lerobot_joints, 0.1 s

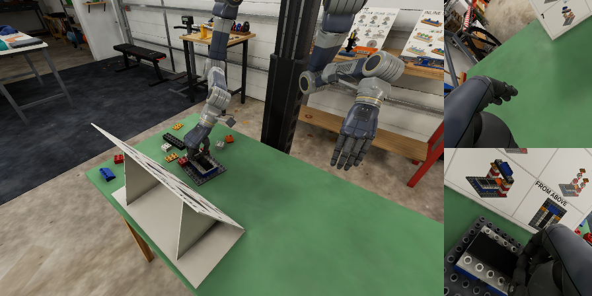R joints 16 15 -61 80 -19 -68 63, 470 -40 29, 0 0 -100, 98 -20 0, 0, tips 18 40 102, 20 53 102, 7 44 68, -10 40 60, -21 40 54. L joints 24 -14 31 125 33 -86 -41, 287 371 165, 0 0 -100, -99 -11 0, 96, tips 15 12 123, 21 -106 124, 4 -106 125, -13 -107 122, -28 -104 102. Torso joints 661. Base. Camera 855 415 563, -58 -51 -63, -65 76 -2
{"right_j1.pos": 15.6, "right_j2.pos": 15.4, "right_j3.pos": -61.1, "right_j4.pos": 79.9, "right_j5.pos": -18.8, "right_j6.pos": -67.9, "right_j7.pos": 63.0, "right_grip.pos": 0, "right_thumb_x.pos": 18.1, "right_thumb_y.pos": 40.5, "right_thumb_z.pos": 102.1, "right_index_x.pos": 19.8, "right_index_y.pos": 52.7, "right_index_z.pos": 102.4, "right_middle_x.pos": 6.7, "right_middle_y.pos": 43.5, "right_middle_z.pos": 68.0, "right_ring_x.pos": -9.8, "right_ring_y.pos": 39.9, "right_ring_z.pos": 59.9, "right_little_x.pos": -21.3, "right_little_y.pos": 39.9, "right_little_z.pos": 54.4, "left_j1.pos": 24.0, "left_j2.pos": -13.5, "left_j3.pos": 31.4, "left_j4.pos": 125.3, "left_j5.pos": 33.2, "left_j6.pos": -85.9, "left_j7.pos": -41.1, "left_grip.pos": 100, "left_thumb_x.pos": 15.0, "left_thumb_y.pos": 12.0, "left_thumb_z.pos": 123.1, "left_index_x.pos": 21.1, "left_index_y.pos": -105.7, "left_index_z.pos": 124.2, "left_middle_x.pos": 4.0, "left_middle_y.pos": -106.2, "left_middle_z.pos": 125.3, "left_ring_x.pos": -12.6, "left_ring_y.pos": -106.9, "left_ring_z.pos": 121.5, "left_little_x.pos": -28.2, "left_little_y.pos": -104.4, "left_little_z.pos": 102.2, "t1.pos": 661.0, "forward.pos": 0.0, "left.pos": 0.0, "turn_left.pos": 0.0}

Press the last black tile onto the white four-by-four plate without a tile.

{"right_j1.pos": 15.2, "right_j2.pos": 15.7, "right_j3.pos": -61.0, "right_j4.pos": 79.0, "right_j5.pos": -18.2, "right_j6.pos": -68.3, "right_j7.pos": 63.1, "right_grip.pos": 0, "right_thumb_x.pos": 18.1, "right_thumb_y.pos": 36.5, "right_thumb_z.pos": 106.1, "right_index_x.pos": 18.8, "right_index_y.pos": 57.7, "right_index_z.pos": 107.4, "right_middle_x.pos": 6.7, "right_middle_y.pos": 43.5, "right_middle_z.pos": 65.9, "right_ring_x.pos": -9.9, "right_ring_y.pos": 40.0, "right_ring_z.pos": 58.6, "right_little_x.pos": -20.9, "right_little_y.pos": 40.1, "right_little_z.pos": 53.6, "left_j1.pos": 23.9, "left_j2.pos": -13.3, "left_j3.pos": 31.4, "left_j4.pos": 125.4, "left_j5.pos": 33.0, "left_j6.pos": -86.2, "left_j7.pos": -40.9, "left_grip.pos": 100, "left_thumb_x.pos": 15.0, "left_thumb_y.pos": 12.0, "left_thumb_z.pos": 123.1, "left_index_x.pos": 21.1, "left_index_y.pos": -105.7, "left_index_z.pos": 124.2, "left_middle_x.pos": 4.0, "left_middle_y.pos": -106.2, "left_middle_z.pos": 125.3, "left_ring_x.pos": -12.6, "left_ring_y.pos": -106.9, "left_ring_z.pos": 121.5, "left_little_x.pos": -28.2, "left_little_y.pos": -104.4, "left_little_z.pos": 102.2, "t1.pos": 660.2, "forward.pos": 0.0, "left.pos": -0.1, "turn_left.pos": 0.0}
